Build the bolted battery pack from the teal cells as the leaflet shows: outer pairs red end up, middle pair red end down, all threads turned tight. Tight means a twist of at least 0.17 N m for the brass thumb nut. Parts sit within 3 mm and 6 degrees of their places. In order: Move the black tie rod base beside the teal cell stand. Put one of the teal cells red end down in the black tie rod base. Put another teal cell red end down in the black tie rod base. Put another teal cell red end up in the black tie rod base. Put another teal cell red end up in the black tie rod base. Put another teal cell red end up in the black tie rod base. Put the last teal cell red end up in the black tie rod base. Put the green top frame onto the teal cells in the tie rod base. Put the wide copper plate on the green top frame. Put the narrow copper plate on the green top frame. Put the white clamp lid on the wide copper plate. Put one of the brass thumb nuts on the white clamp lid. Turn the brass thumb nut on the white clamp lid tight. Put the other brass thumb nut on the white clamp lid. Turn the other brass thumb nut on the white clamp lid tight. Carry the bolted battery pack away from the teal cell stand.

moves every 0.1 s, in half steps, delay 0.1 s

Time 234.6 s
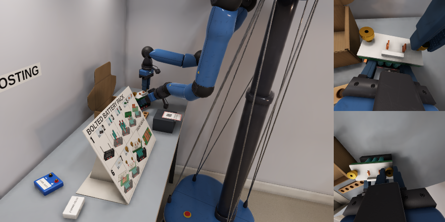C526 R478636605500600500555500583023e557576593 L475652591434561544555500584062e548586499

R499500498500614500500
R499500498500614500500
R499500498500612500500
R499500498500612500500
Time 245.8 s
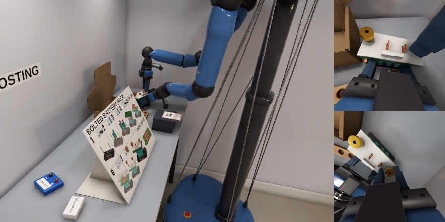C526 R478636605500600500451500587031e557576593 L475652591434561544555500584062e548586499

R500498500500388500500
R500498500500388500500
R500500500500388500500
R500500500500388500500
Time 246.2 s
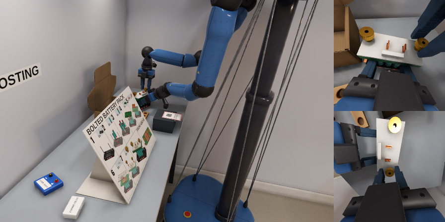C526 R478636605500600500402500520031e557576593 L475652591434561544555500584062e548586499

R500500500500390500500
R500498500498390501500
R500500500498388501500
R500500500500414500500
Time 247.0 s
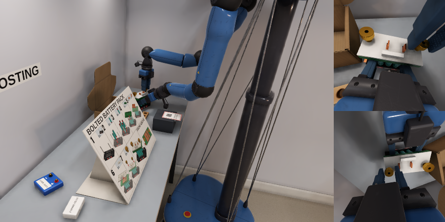C526 R478636605500600500449500414031e557576593 L475652591434561544555500584062e548586499

hold
hold
hold
hold
R499498498
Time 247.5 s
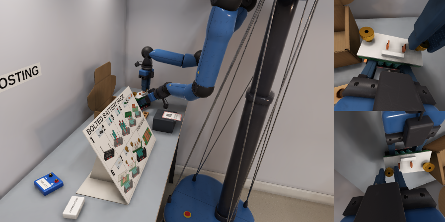C526 R478636605500600500448500414023e557576593 L475652591434561544555500584062e548586499

R499498498500506500500
R499498498500546500493
R499498498500590500504
R499498498500610500500
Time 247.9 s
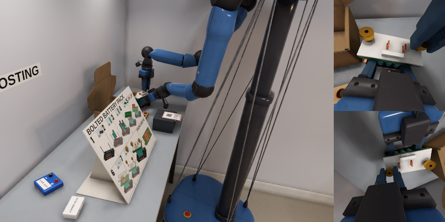C526 R478636605500600500437500422023e557576593 L475652591434561544555500584062e548586499

R499498498500614500500
R499498498500614500500
R499498498500614500500
R499500498500614500500
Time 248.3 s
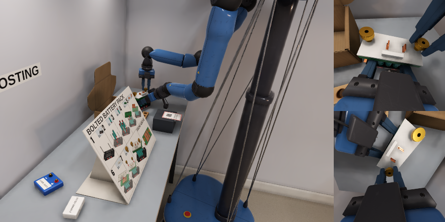C526 R478636605500600500400500494023e557576593 L475652591434561544555500584062e548586499

R499500498500614500500
R499500498500614500500
R500500500500614500500
R500500500500614500490
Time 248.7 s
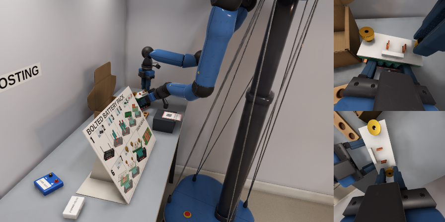C526 R478636605500600500429500571025e557576593 L475652591434561544555500584062e548586499

R502500499500612500500
R502500499500612500500
R502500499499614498500
R504500498499612498500
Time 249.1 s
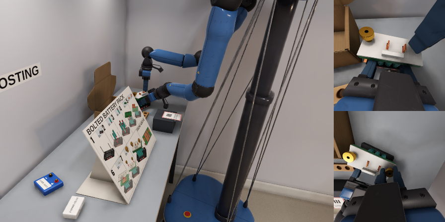C526 R478636605499600500495500600023e557576593 L475652591434561544555500583062e548586499

R503500496500612500504
R501500497500614500500
R501500497498616501500
R500500496498616501500
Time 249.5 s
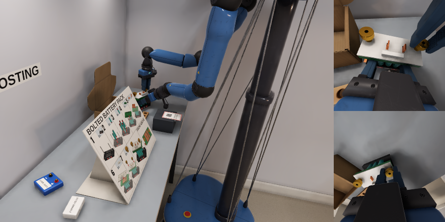C526 R478636605500600501578500563023e557576593 L476652591434561544556500583062e548586499

R499500498500614500500
R497500499500614500490
R498500501500612500500
R498500501501612502500
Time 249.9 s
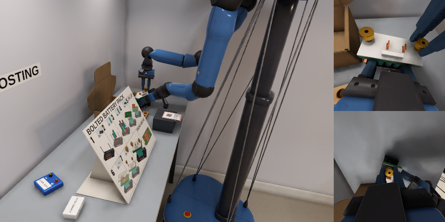C526 R478637605500600500600500492023e557576593 L475652591434561544555500583062e548586499

R498500501501614502500
R500500500500614500500
R500500500500604500500
R503500501500566500500
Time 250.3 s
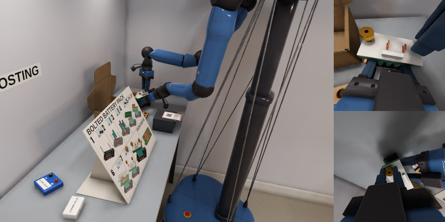C526 R478637605500600500552500414023e557576593 L475652591434561544555500583062e548586499

R502500499
R502500499500506500500
hold
hold
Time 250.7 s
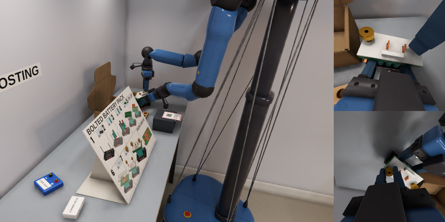C526 R478637605500600500525500403024e557576593 L475652591434561544555500583062e548586499

R502500499500502500510
R502500499500502500509
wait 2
R500498500500498500500
R498492501500488500500
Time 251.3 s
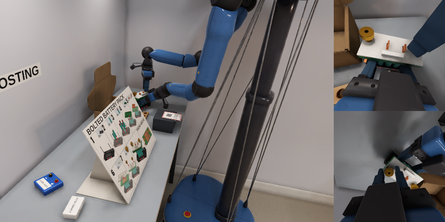C526 R478637605500600500524500403033e558576593 L475652591434561544555500583062e548586499

R498486501500476500500
R496478496500458500500
R492474488500440500500
R482478473500428500500
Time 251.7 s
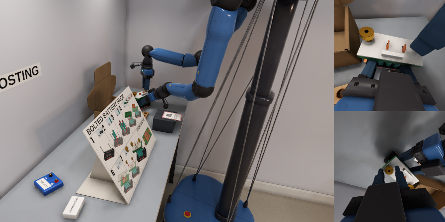C526 R478634604500600500542500409033e557576593 L475652591434561544555500583062e548586499

R472486458500424500500
R465494448500424500500
R460500444500426500500
R460500444500426500500
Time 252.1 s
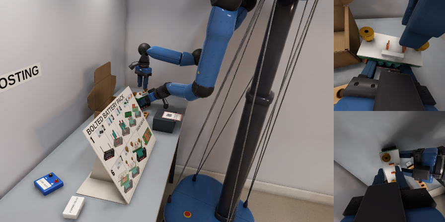C526 R473631596500600500584500446033e552573590 L475652591434561544555500583062e548586499

R464500446500424500500
R472508458500428500500
R481514471500432500500
R490520485498436501500
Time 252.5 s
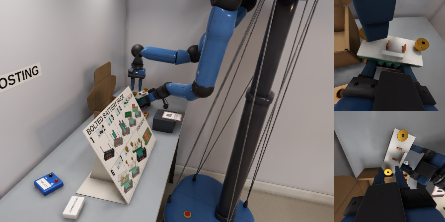C526 R465631585500600501600500499033e545568586 L475652591434561544555500583062e548586499

R496522496498442501500
R500518500500458500500
R500512500500474500500
R500506500500486500500
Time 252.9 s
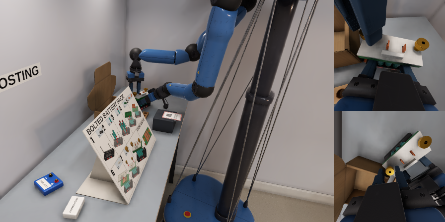C526 R463636583500600500592500540033e543566585 L475652591434561544555500583062e548586499

hold
hold
R501500502500502500483
hold
